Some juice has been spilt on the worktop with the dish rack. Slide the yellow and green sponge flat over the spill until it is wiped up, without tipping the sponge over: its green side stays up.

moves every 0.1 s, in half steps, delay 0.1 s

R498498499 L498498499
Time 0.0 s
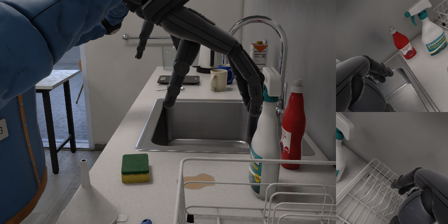C518 R515534365500600500600500491096t517487622i529606624m506607625r482607621e450519308 L495533473500600500400500508096t517513622i529394623m506393625r482393621e447514544

R492500507t500504501i500496501m500495500r500495500
R484506521500498500500
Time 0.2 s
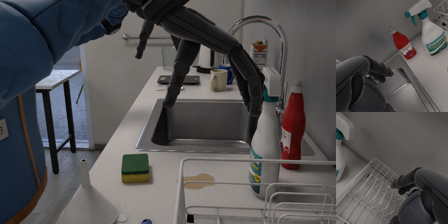C518 R515534365500600500600500491096t517487622i529606624m506607625r482607621e450519308 L495533473500600500400500508096t517513622i529394623m506393625r482393621e447514544

R474514538500496500500i500496501m500495500r500495500
R466522554500494500500t500505501i500495500m500495500r500495500
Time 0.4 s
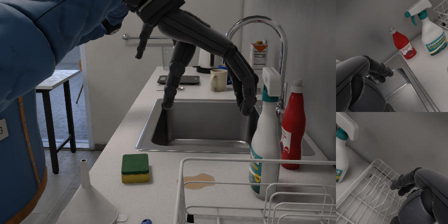C518 R513535368500600500600500492095t517491623i529602625m506603625r482602621e450519309 L495533472500600500400500508096t517513622i529394623m506393625r482393621e447514544

R458526568500494500500t500507502i500497501m500499500
R454530575500494500500t500513502i500494501m500498500
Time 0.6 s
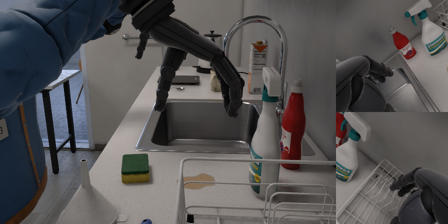C518 R509538375500600500600500495090t517493623i528599625m506600625r483599621e452520310 L495533472500600500400500508096t517513622i529394623m506393625r482393621e447514544

R451532578500494500500t500502500i500499500
R451534578500494500500t500506500i500496500m500497500
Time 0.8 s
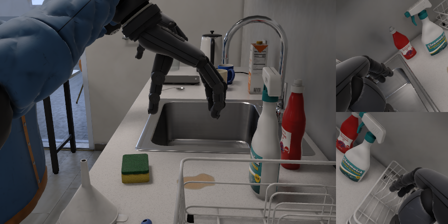C518 R505542383500600500600500497081t517500625i528597626m506600625r483598621e454521314 L495533473500600500400500508096t517513622i529394623m506393625r482393621e447514544

R452534576t500509501i500494501m500495501e524508543
R453538574500496500500t500495499i500502499m500499500e521494541
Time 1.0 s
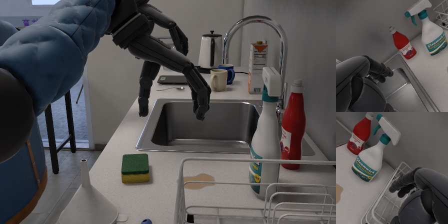C518 R499546392500600500600500499079t517501625i528595625m506598625r483598621e457523318 L495533473500600500400500508096t517513622i529394623m506393625r482393621e447514544

R454544573500494500500t500492499e519492540
R455548569502494501500e520504547
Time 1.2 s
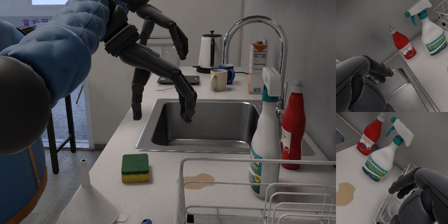C518 R494551400500600499600500501077t517502625i528594625m506597625r483598621e459522323 L495533473500600500400500508096t517513622i529394623m506393625r482393621e447514544

R458552568502494501500i500502500 L496496498
R459556567500494500500
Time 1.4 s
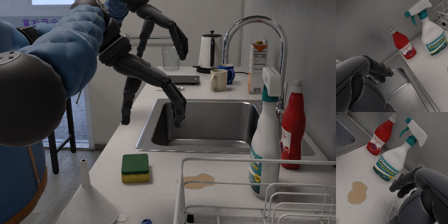C518 R490556408500600500600500503085t517496624i528598624m506598625r483598621e462522328 L495533473500600500400500508096t517513622i529394623m506393625r482393621e447514544

R460558560500494500500
R463558555502494501500e512510545
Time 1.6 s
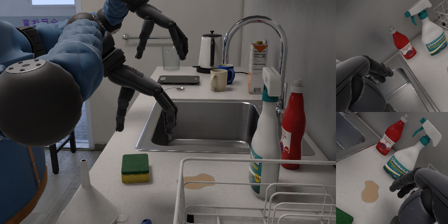C518 R486563415500600500600500505086t517496624i528598625m506598625r483598621e464525335 L495533473500600500400500508096t517513622i529394623m506393625r482393621e447514544

R470550543502494501500e508496536
R478536531500496500500
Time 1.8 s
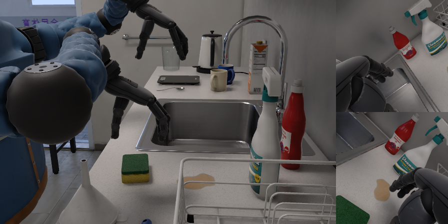C518 R482569421500600500600500507086t517496624i528598625m506598625r483598621e465527340 L495533473500600500400500508096t517513622i529394623m506393625r482393621e447514544

R486520517
hold
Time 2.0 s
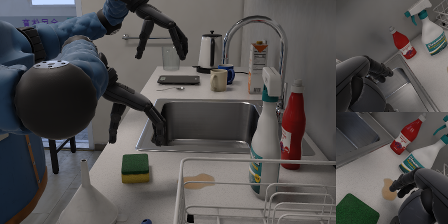C518 R480573425500600500600500509086t517496624i528598625m506598625r483598621e466527344 L495533473500600500400500508096t517513622i529394623m506393625r482393621e447514544

hold
hold
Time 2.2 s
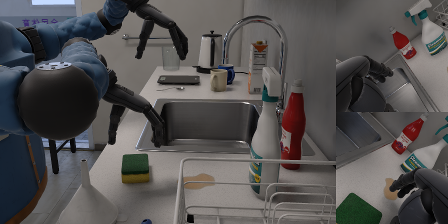C518 R480573425500600500600500508086t517496624i528598625m506598625r483598621e466527345 L495533473500600500400500508096t517513622i529394623m506393625r482393621e447514544

R498498499
R499500502
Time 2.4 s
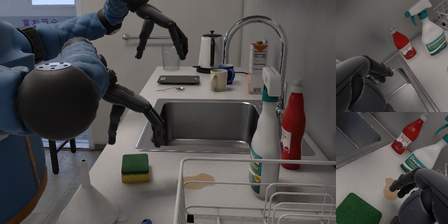C518 R480573425500600500600500508086t517496624i528598625m506598625r483598621e466527345 L495533473500600500400500508096t517513622i529394623m506393625r482393621e447514544

R495510513
R492524527501498498500
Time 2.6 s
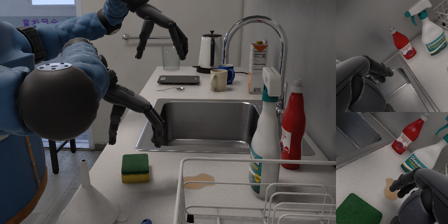C518 R480574425500600500600500508086t517496624i528598625m506598625r483598621e466528345 L495533473500600500400500508096t517513622i529394623m506393625r482393621e447514544

R491540538
R492550539
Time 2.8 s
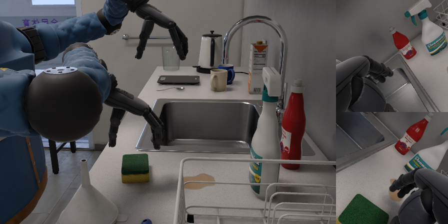C518 R479578429500600500600500509086t517496624i528598625m506598625r483598621e467529348 L495533473500600500400500508096t517513622i529394623m506393625r482393621e447514544

R495556527
R496556511t500502500i500497500m500497500r500497500e498528512
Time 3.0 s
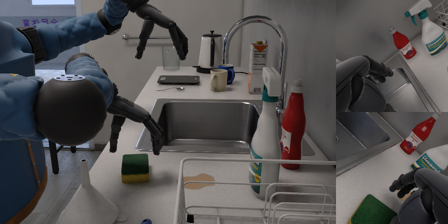C518 R479584434500600500600500509086t517496624i528598625m506598625r483598621e467533353 L495533473500600500400500508096t517513622i529394623m506393625r482393621e447514544

R497548501t500508500i499492500m500491500r501491500e498522504
R496534498t500511500i499489500m500488500r501488500
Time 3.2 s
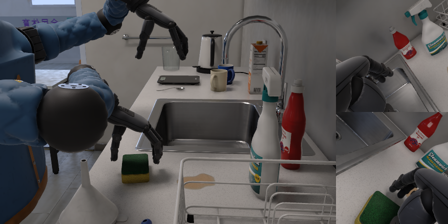C518 R479590435500600500600500509083t517497624i528596625m506596625r483596621e467536354 L495533473500600500400500508096t517513622i529394623m506393625r482393621e447514544

R496518498t500510500i499489500m500488500r501488500
Rt500509500i500496500m500495500r500495500
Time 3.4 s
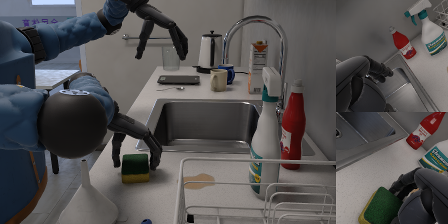C518 R479593434500600500600500509067t517504624i527589625m506588625r484588621e467538354 L495533473500600500400500508096t517513622i529394623m506393625r482393621e447514544

Rt500502500i500496500m500496500r500496500
R496498498t500502500i500496500
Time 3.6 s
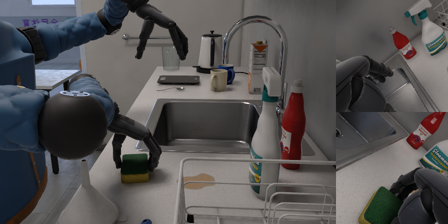C518 R479594435500600500600500509061t517508624i527586625m506585625r484584621e467539355 L495533473500600500400500508096t517513622i529394623m506393625r482393621e447514544

R498502499t500502500
R498506499
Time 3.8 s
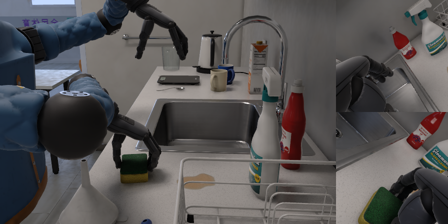C518 R479594435500600500600500509060t517507624i527584625m506583625r484583621e467539355 L495533473500600500400500508096t517513622i529394623m506393625r482393621e447514544

hold
Rt500503500
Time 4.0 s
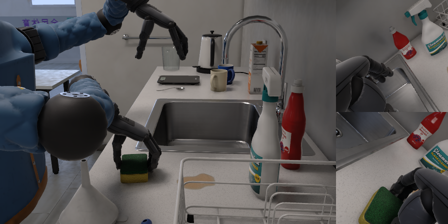C518 R479594435500600500600500509059t517508624i527583625m506583625r484583621e466539355 L495533473500600500400500508096t517513622i529394623m506393625r482393621e447514544

hold
Rt500503500
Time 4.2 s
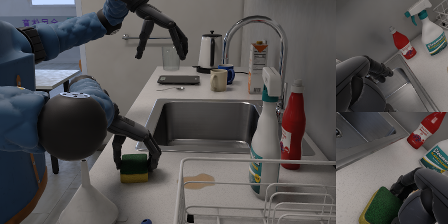C518 R479594435500600500600500509058t517508624i527583625m506583625r484583621e466539355 L495533473500600500400500508096t517513622i529394623m506393625r482393621e447514544

Rt500506500i500496500m500498500r500496500
Rt501517498i499490499m500494499r501494500
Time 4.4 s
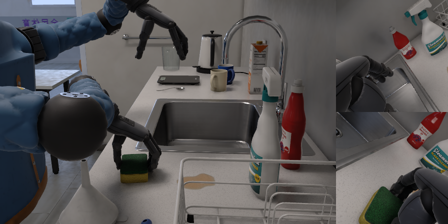C518 R479594435500600500600500509058t517508624i527583625m506583625r484583621e466539355 L495533473500600500400500508096t517513622i529394623m506393625r482393621e447514544

R497500496t501526496i499486498m500492498
R497504496i499486498m500491499r501494500
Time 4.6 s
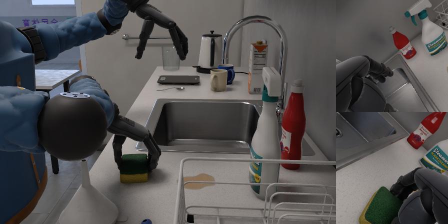C518 R479594435500600500600500509049t517514624i526579625m506580624r484580621e466539355 L495533473500600500400500508096t517513622i529394623m506393625r482393621e447514544

R496508498t501515498i499490499m500492500r501492500
Rt500507499i499493499r501491500
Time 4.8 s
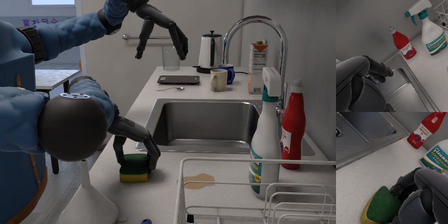C518 R479595435500600500600500509037t517522623i526574624m506577624r485578621e466539354 L495533473500600500400500508096t517513622i529394623m506393625r482393621e447514544

Rt500504500i500495500m500495500r501491500
Rt500503500i500496500
